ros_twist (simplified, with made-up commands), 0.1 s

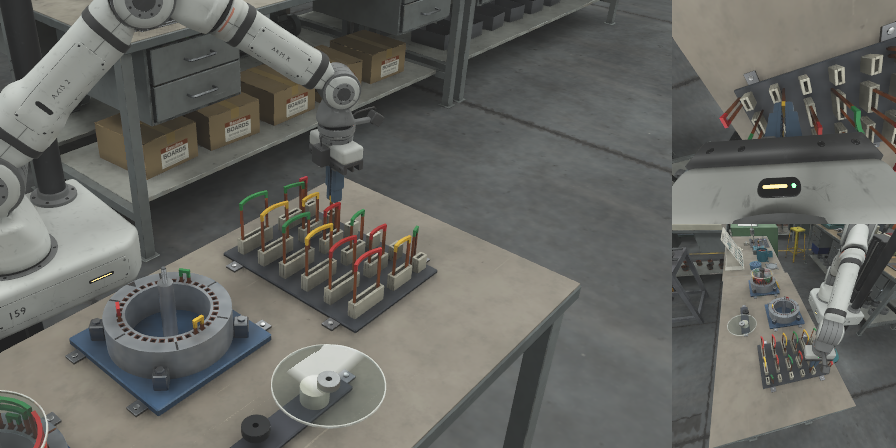R 334 536 939, 0 0 -100, 99 -12 0, 4. Camera 1246 -345 1675, -60 59 -54, 68 73 3

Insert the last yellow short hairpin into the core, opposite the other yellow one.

twist: {linear: {x: -0.003, y: 0.000, z: 0.070}, angular: {x: 0.00, y: 0.00, z: 0.00}}
gripper: {position: 0.000}
